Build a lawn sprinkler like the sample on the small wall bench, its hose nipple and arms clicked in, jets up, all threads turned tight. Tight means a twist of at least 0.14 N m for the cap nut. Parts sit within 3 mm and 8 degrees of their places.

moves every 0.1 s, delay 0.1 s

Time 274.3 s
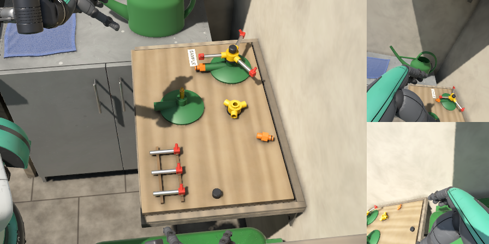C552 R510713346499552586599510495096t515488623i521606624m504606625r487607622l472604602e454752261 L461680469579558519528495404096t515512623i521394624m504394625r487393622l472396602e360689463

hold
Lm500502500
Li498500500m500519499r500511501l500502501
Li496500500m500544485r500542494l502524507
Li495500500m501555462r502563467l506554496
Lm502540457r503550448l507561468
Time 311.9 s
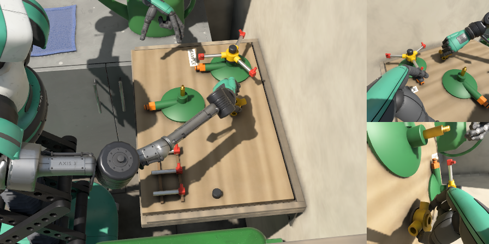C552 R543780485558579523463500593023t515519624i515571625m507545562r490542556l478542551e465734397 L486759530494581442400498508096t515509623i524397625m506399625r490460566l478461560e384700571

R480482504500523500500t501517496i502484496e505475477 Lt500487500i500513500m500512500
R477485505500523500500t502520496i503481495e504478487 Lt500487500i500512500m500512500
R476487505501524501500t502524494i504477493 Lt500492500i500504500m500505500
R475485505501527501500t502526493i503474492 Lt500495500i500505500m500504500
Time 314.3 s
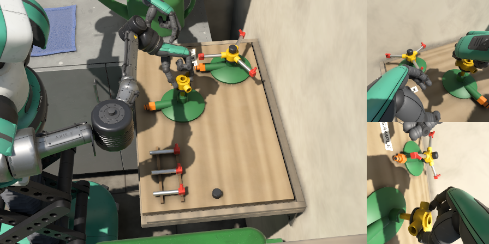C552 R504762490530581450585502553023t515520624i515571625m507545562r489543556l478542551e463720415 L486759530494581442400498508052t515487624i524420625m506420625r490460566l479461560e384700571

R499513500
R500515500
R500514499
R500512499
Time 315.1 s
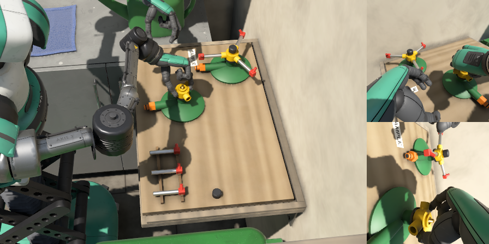C552 R503772490530581450585502553023t515520624i515571625m507545562r489543556l478542551e462725416 L486759530494581442400498508052t515487624i524420625m506420625r490460566l479461560e384700571

R500500499t500510498i502489498 Lt500499500i500501500m500501500
Rt500504499i501495499
Rt500499500i500501500
Rt500499500
Rt500498500i500502500
Rt500498500i500502500
R500499500t500496500i500505500m500500501r500500501
Rt500493500i500509500m500499505l500499501
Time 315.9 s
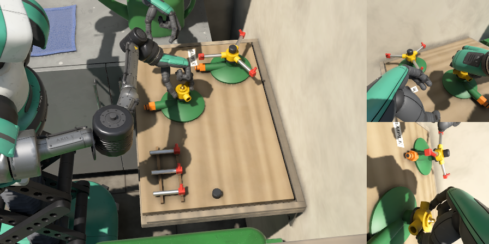C552 R503772489530581450585502553027t515517624i515574625m507545562r489543556l478542551e462725415 L486759530494581442400498508050t515486624i524420625m506421625r490460566l479461560e384700571

Rt500495500m500498507r500498506l501498505 L500499500
Rm500498507r500499504l500499504
Rm500500506r500498506l500499503
R500500500m500501504r500499504l501498503
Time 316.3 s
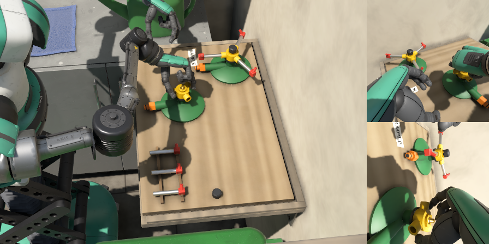C552 R503772489530581450585502553036t515512624i515582625m507543569r490542560l478540555e462725416 L486759530494581442400498508050t515486624i524420625m506421625r490460566l479461560e384700571

Rm500501503r500498503l501499503
Rr500500502
Rr500500502l500500501
Rl500500501
R500498500l500500501 L500499499
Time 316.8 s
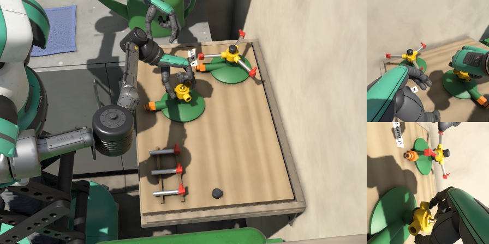C552 R504772489530581450585502553037t515511624i515583625m507544574r490540565l478538558e462725416 L486759530494581442400498508050t515486624i524420625m506421625r490460566l479461560e384700571

R500489499 L503501489502499500500
R499479497 L508503476504499500500
R497480488500495500500e507488481 L510504466505499500500e514516504
R494488476499488500500 L511505463505499500500e516532505
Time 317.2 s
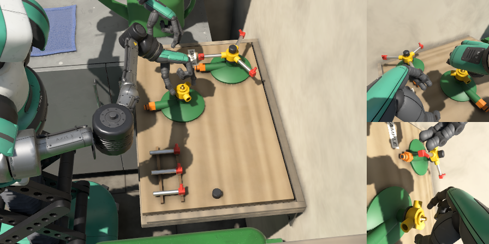C552 R503767489530581450584501554037t515511624i515583625m507544574r490540566l478539559e463723415 L489760524494584445400498507050t515486624i524420625m506421625r490460566l479461560e386701571

R492491469499485500500 L511504462505499499500
R491497464500483499500 L513506461506498499500e523580497
R489503458499479499500 L516505458507497499500e536581486
R487508452499476499500 L519505450507498499500e548565476
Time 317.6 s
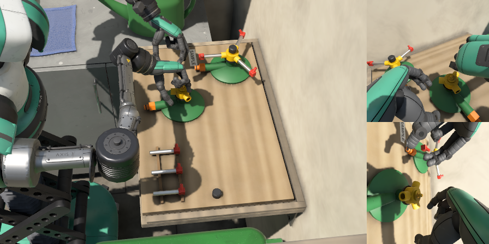C552 R500764475543580459569500572037t515511624i515583625m507544574r490540566l478539559e467720396 L494763507496588452400498505050t515486624i524420625m506421625r490460566l479461560e394724572

R486510446499474499500 L520506443508498499500
R486511442499473499500e474498412 L520507439509498499500
R485512440500472499500e460496412 L520507438510497500500
R485511441500472498500e446496414 L519507438510497500500
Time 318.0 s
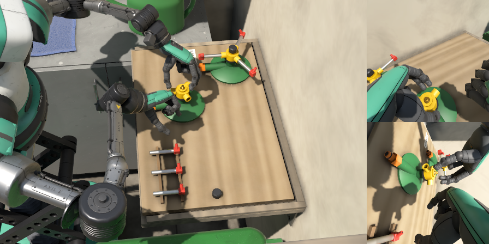C552 R495768453558578478536500593037t515511624i515583625m507544574r490540566l478539559e462720361 L503766483497593462400498502050t515486624i524420625m506421625r490460566l479461560e417747559

R485512442500472498500e436494425 L519508439509498499500
R486512445500473499500 L520507440509498499500
R488512453501477500500 L519508442508498500500
R491511462501481499500 L519507444508498500500
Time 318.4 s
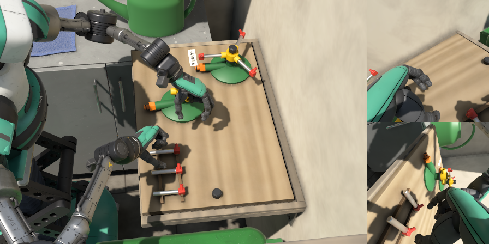C552 R489773430565576503496500600037t515511624i515583625m507544574r490540566l478539559e437717329 L511769457498597476400498498050t515486624i524421625m506421625r490460566l479461560e439753537

R496514475501488499500e473493486 L519509444508498500500
R499516486501494499500 L520509442508498500500
R500511494500497500500 L521509440508498500500
L520510440509498500500e516473435
